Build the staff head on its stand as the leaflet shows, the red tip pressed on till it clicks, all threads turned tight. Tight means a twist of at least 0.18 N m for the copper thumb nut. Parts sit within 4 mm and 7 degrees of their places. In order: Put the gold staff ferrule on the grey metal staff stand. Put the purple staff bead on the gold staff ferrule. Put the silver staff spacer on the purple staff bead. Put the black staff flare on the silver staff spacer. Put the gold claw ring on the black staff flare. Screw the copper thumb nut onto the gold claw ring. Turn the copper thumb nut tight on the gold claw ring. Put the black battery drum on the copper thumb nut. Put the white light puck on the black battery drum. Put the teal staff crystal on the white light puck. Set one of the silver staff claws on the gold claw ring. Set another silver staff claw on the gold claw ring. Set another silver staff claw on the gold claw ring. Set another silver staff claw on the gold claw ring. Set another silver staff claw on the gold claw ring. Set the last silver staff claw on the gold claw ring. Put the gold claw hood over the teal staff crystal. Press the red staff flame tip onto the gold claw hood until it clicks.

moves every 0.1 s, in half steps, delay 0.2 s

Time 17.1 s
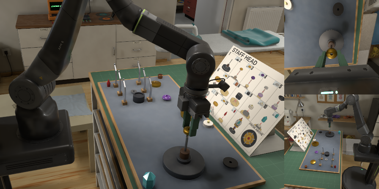C531 R537631422500600500530500405034e462525451

R496502500
R494504500
R494506502
R496508502
R496508502
R498508500
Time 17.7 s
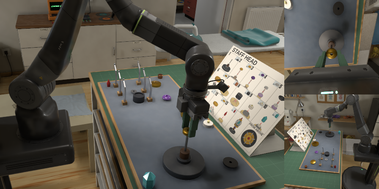C531 R536632422500600500530500405034e462525451

R498508500
R498508500
R496504502
hold
hold
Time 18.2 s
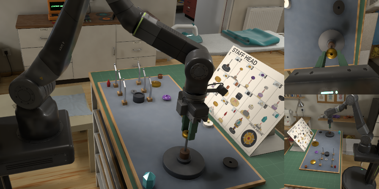C531 R536635422500600500530500405034e463526451

hold
R498510500
R498524500
R498536502
R498542502
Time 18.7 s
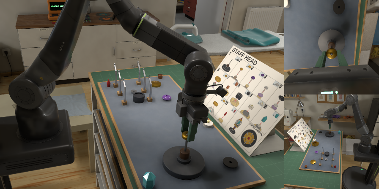C531 R536637422500600500530500405034e464526451

R498546502
R498542500
R496534500
R496522502500500498513
R498510502
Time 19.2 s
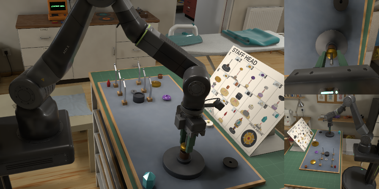C531 R536649422500600500530500405034e470531450

hold
hold
hold
hold
hold
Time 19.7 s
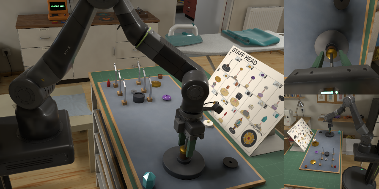C531 R536650422500600500530500405047e471531449

hold
R498478500
R498454502
R496426502
R498410506
R497410518500498500500
R496422538500498502519
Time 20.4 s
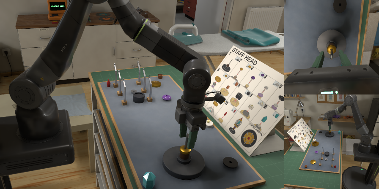C531 R536637423501600500530500405047e464526451

R493454564500496502500
R491486586500496500500
R493512598500494500500
R493526604500494500500
R492532606502494500500
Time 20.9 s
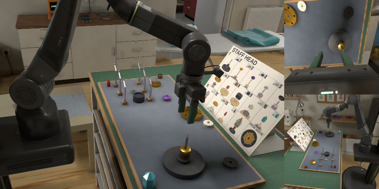C531 R535627440500600500533500406066e457522459

R490532606502494500500
R491534604500494500500
R493534604500494498500
R491532604502494498500
R491532604502494500500
